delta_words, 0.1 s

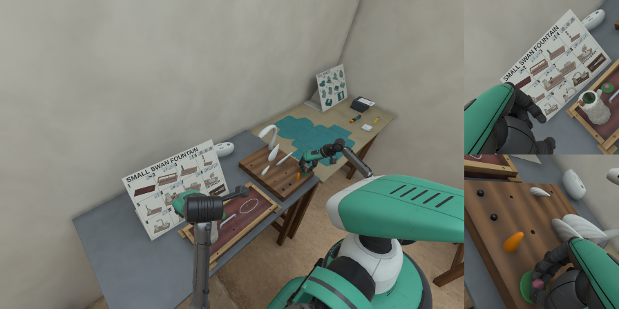R 439 865 845, 0 100 0, -95 0 32, 8, tips 15 34 124, 24 56 126, 6 57 125, -10 41 64, -21 40 58. L -77 567 350, 0 100 1, 48 1 -88, 12, tips 15 -28 124, 15 -66 126, 7 -43 74, -10 -40 66, -21 -39 60. Base. Camera 889, 3 67 74, 100 -4 0

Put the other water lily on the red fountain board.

R up 2 close 8t501510497i499496498m500494498r500500497l501500498 L open 1t500500500i500501500m500500500r500500500l500500500
